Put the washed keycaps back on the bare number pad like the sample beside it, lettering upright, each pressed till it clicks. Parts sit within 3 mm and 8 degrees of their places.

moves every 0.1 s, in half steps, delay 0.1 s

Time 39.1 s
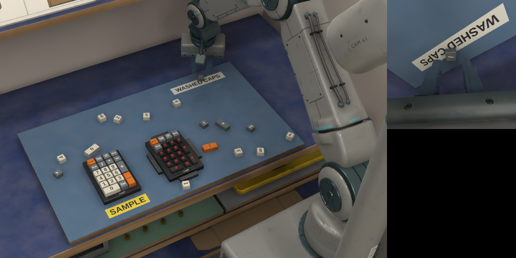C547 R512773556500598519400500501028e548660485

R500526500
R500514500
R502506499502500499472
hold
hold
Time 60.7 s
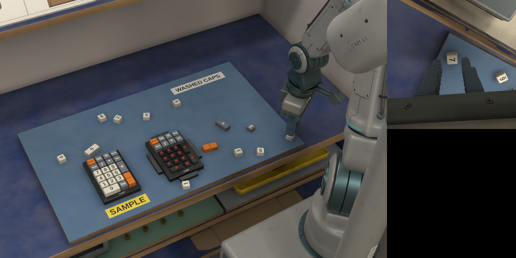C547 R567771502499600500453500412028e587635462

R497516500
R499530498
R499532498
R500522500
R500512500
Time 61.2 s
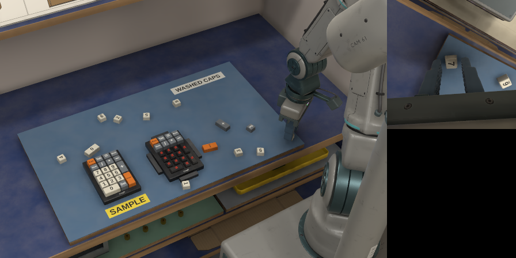C547 R567775502500600500453500412028e586638466

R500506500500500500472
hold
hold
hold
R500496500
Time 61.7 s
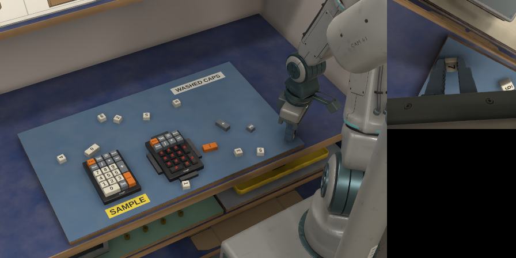C547 R567777501500600500453500412016e586639468

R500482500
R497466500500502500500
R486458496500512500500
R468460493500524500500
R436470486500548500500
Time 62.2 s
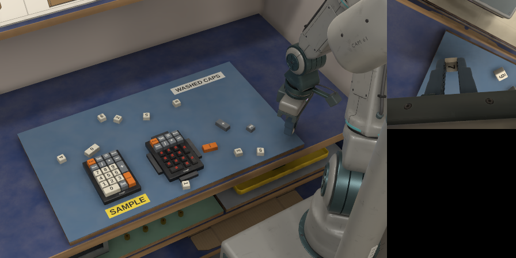C547 R565770501500600500448500415017e586635462

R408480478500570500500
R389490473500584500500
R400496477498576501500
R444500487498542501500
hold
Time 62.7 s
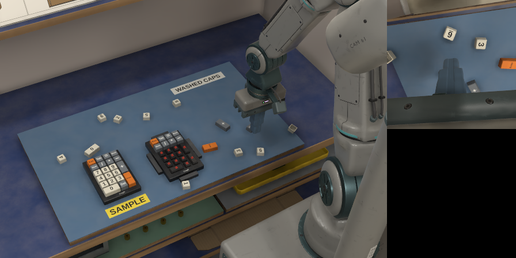C547 R542766496500600500409500459000e571633457

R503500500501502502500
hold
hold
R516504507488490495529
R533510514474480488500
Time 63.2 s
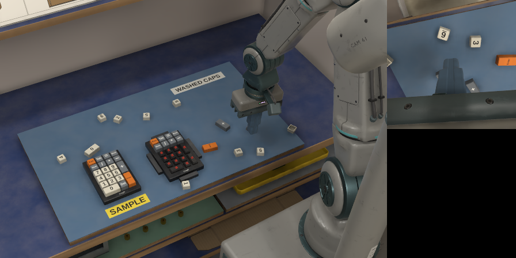C547 R542766495500600499408500460000e570633457

R542512519469476484500
R543512517470476483500
R543510517472476482500
R542510519472474479500
R544506521474474478500
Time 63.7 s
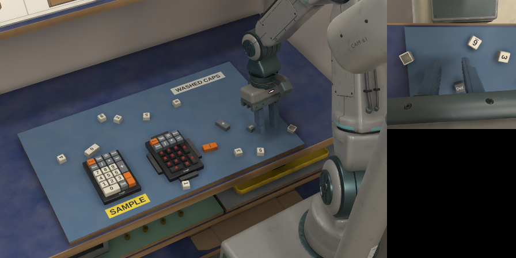C547 R553769500518595475419500442029e572640470

R542502519475476477500
R544502521475476477500
R544502521477476475500
R545500522478476474500
R541500521479476475500
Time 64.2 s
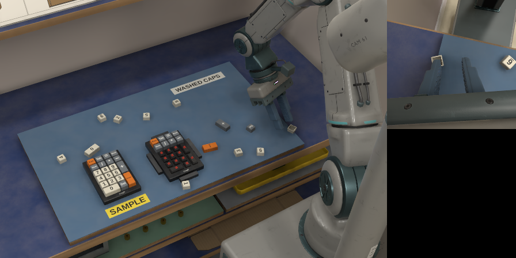C547 R564770506544581461434500425029e568650482

R527500514486484483500
hold
hold
hold
R499512498
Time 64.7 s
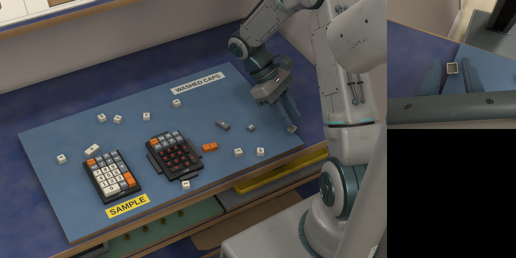C547 R569770508555573460441500419029e565656487

R500522497500498500500
R500526497
R500522500
R500514500
R500508500502500499480
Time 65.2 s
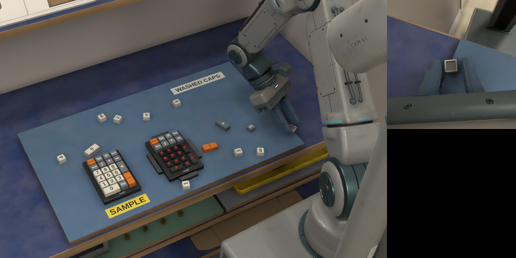C547 R569775508556573460442500419029e564658489

hold
hold
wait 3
R500490500
R500482500501500502500
R498486501504498507500
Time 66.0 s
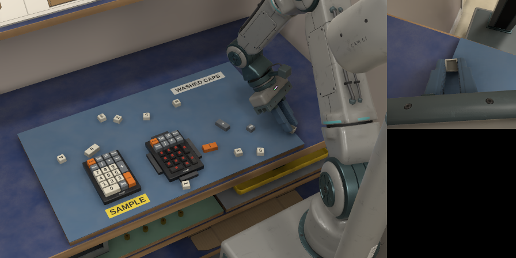C547 R569775508556573461442501419017e563659489

R496496501510496515500
R491498502519490529500
R487498503526486541500
R485498504531482550500
R485500504532482557500
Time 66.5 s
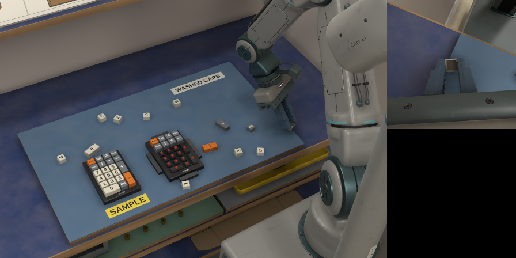C547 R567773508542587474447500415017e569649481

R483500504530482558500
R483500504528482558500e589470457
R483502504525482558500e601488471
R485502504522482557500e614504480
R487502506519482554500e634524492
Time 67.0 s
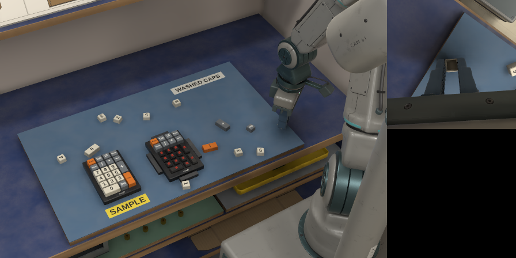C547 R563773509495600502462500407017e589639468

R487502506518484553500e658550498
R487504506517486554500e683580498
R485504504515484555500e700616489
R487500506512486552500e678630482
R490498506508490538500e624608480
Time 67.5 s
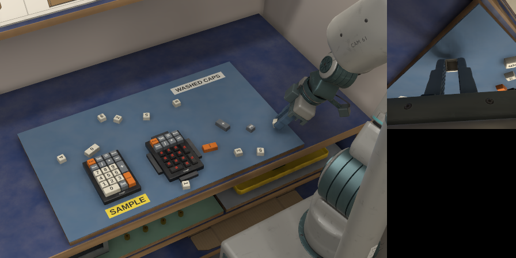C547 R559774510449585513476500403017e630654467

R493502504505494522500e569570489
R500500500500500500500
hold
hold
hold
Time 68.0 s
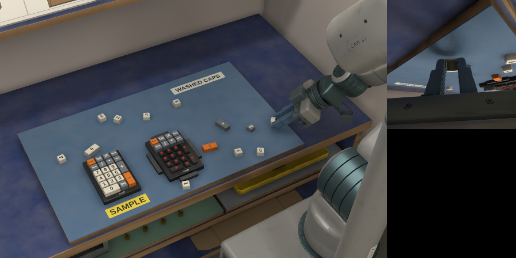C547 R558773511437576514480501402017e644666464

hold
hold
Re494494502
Re485486504
R500500500e478482505
Re477480506
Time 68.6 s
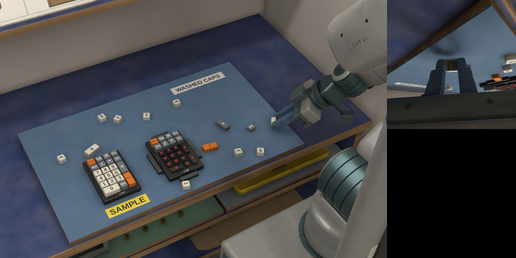C547 R558773511437576513480501402017e642664465

Re475480505
Re474480506
Re472478507
Re470478507
Re465478508
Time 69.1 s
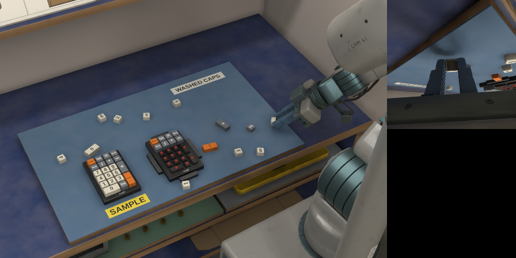C547 R558773511436576513480501402017e636659466

R500500500e462476508
Re456474510
Re452474511
Re445472512
Re439472514
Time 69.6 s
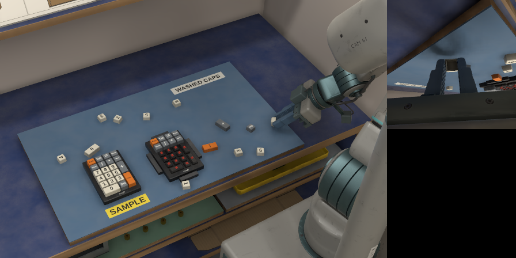C547 R558773511436576513480501402017e625653469

Re454480510
hold
hold
hold
R497506500501498504500
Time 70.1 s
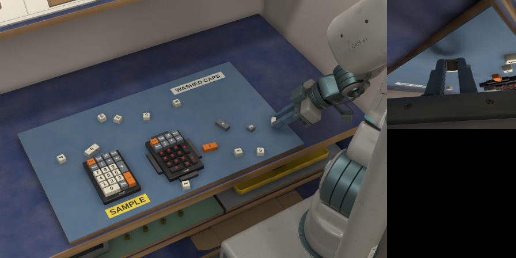C547 R558773511436576513480501402017e616649471

R497510500501498510500
R500512500
R500512500
R497508500500498500500
R500506500
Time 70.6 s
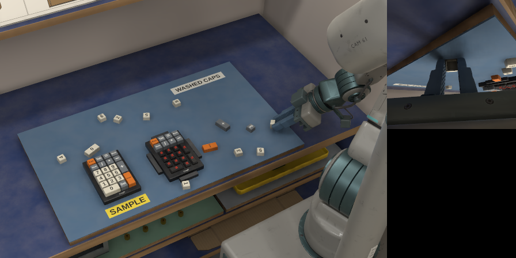C547 R557776511433573513481500402017e621653473

hold
hold
R500506500500500497512
hold
hold
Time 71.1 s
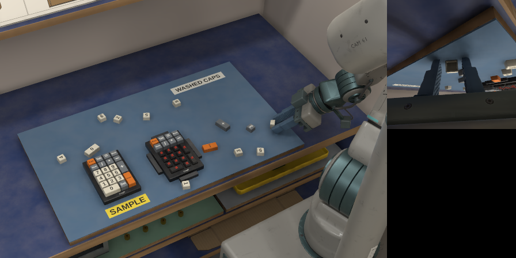C547 R558776511432573513482500402029e621654473

hold
R500500500499500496500
R498496501498500491500
R498494501497500481500
R499490498496500470500
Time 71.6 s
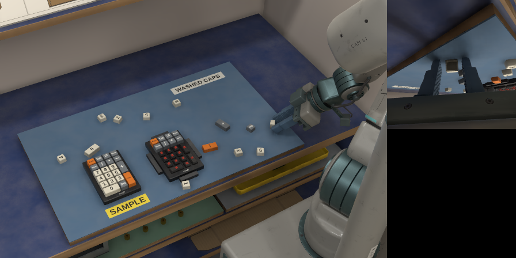C547 R557776511436576512482500402029e619652473

R497490500492500462500
R496490501491500458500
R496492501491500455500e368460480
R496492501493500454500e375472479
R497496503493502454500e381484482
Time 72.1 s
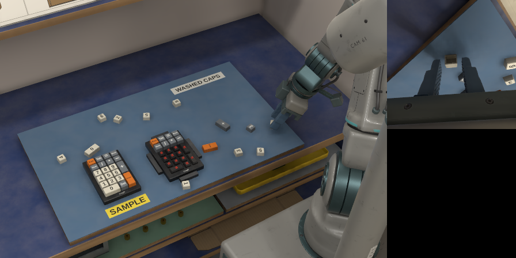C547 R557774511467594505482499402029e590640469

R497498503491502455500
R497500500491500455500e393506488
R496502498490500454500
R499502498490502454500
R497502500491500452500
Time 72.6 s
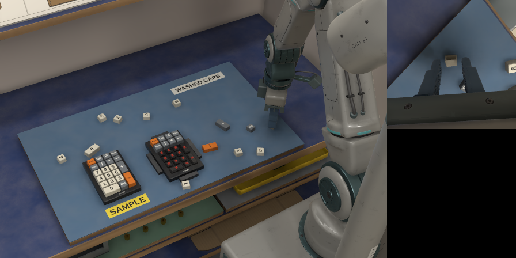C547 R557773511507600498482499402029e561639466

R497502500493500454500
R497502500493500454500
R497502500491500455500
R497502500490500454500
R499504498491500455500
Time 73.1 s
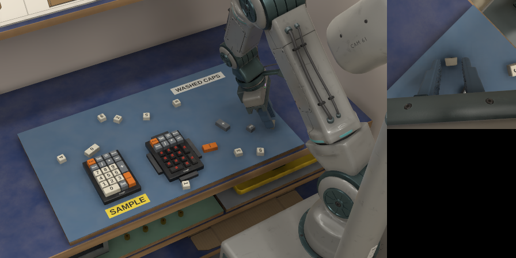C547 R556773511547588491482500402029e536649464

R499504498492500457500
R499502498495500465500
R500502500495500475500
R500502500497500487500
hold
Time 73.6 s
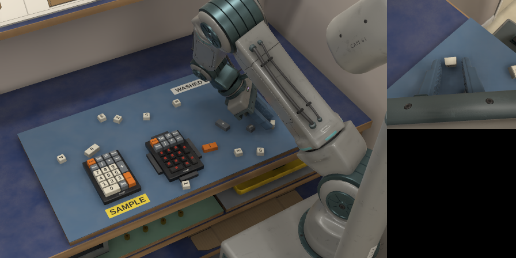C547 R556774511571569487482500402029e520663465

hold
hold
R506504500
R507508499500498500500
R506508500
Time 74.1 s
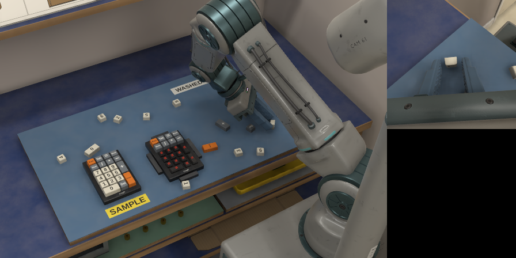C547 R556774511572568487482500402029e519664466

R501506502500498500480
hold
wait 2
R500498500
R500488500
R500478500500500503500
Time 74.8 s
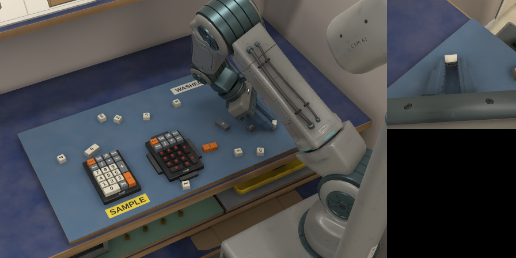C547 R556775511572568487483500401016e519664466

R494476500501498507500
R486480502502494514500
R471486503505490527500
R458490506505486540500
R452494509504484549500
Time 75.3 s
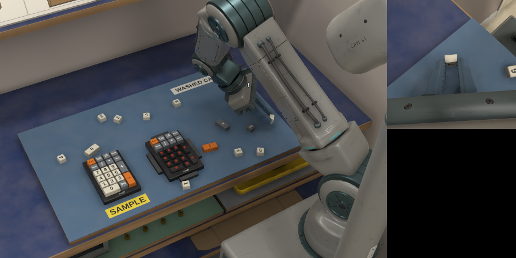C547 R553771512565576491487500401016e525656463

R447498508502482553500
R447500508501482554500
R445498509501482554500
R447498511499480555500
R447500508497480555500
